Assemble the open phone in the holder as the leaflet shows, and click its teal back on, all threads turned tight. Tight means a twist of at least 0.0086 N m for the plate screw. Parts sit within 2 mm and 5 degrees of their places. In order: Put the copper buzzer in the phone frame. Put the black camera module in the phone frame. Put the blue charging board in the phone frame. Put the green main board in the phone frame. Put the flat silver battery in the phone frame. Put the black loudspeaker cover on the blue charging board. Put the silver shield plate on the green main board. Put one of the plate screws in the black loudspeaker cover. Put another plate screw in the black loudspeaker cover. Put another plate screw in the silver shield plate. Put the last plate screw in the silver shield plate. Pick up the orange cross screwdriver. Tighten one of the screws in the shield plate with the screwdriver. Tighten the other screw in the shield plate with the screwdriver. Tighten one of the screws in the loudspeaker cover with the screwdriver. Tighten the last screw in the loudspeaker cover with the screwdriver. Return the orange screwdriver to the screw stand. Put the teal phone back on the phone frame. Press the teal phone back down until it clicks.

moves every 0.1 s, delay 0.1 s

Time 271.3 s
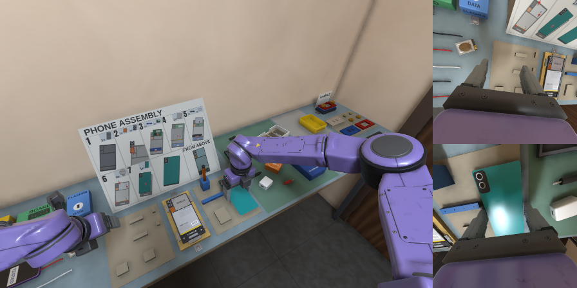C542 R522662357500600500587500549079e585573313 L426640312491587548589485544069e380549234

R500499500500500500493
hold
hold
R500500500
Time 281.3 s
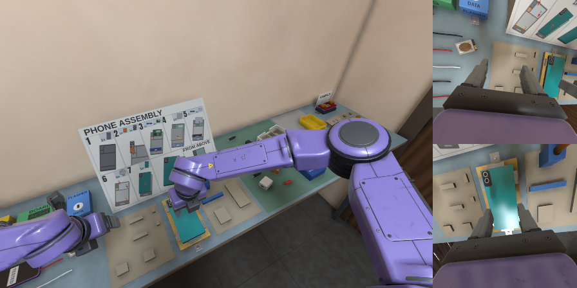C542 R480647332484597518587505549054e568566315 L426640312491587548589485544069e380549234

R508488495515500514506
R508488496513499513500
R507490495511499511503
R506491496509500508500
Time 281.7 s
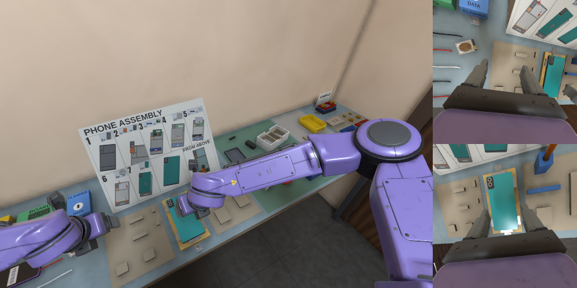C542 R483643331469589534586510551067e579566314 L425640312491587548589485544069e380549234

R505493496506500505500
hold
hold
R500500500501500501500
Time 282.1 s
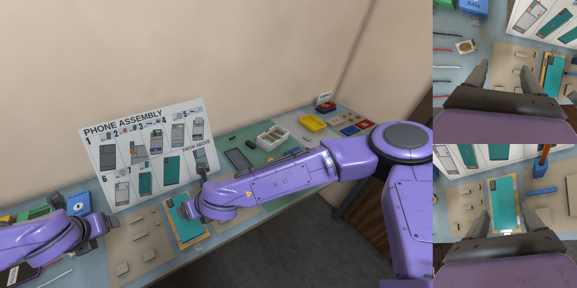C542 R485641329462583541585513552070e584566312 L425640312491587548589485544069e380549234

hold
hold
hold
hold
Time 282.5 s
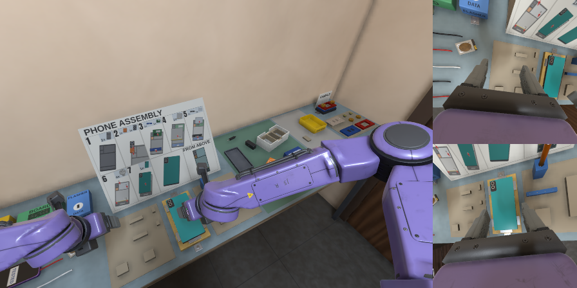C542 R485641329461582542584513552070e584566312 L425640311491587548589485544069e380549234

hold
hold
hold
hold
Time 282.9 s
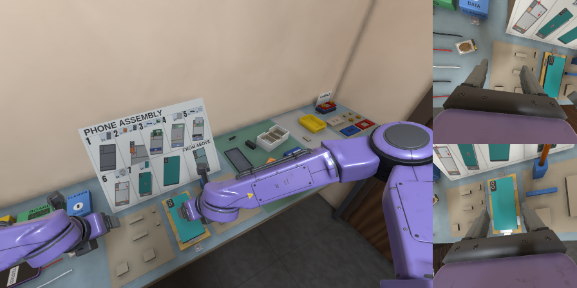C542 R485641329461582542584513552070e584566312 L426640312491587548589485544069e380549234

hold
hold
hold
hold
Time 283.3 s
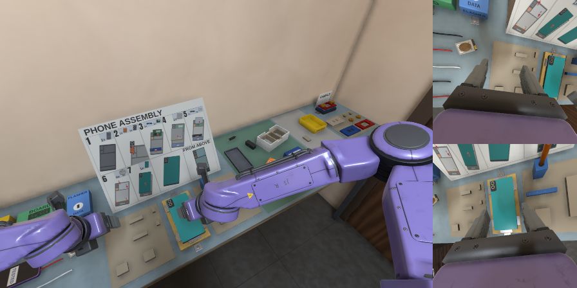C542 R485641329461582542584513552070e584566312 L425640312491587548589485544069e380549234

done
